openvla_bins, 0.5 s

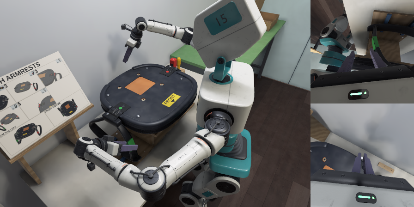R -189 -278 1369, -42 64 64, 29 -58 76, 10. L -122 200 1014, 56 14 81, -81 -10 58, 60. Base. Camera 1057, -3 -75 -66

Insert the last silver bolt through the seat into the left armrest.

117 170 40 121 82 94 0 128 128 128 128 128 128 120 128 128 128
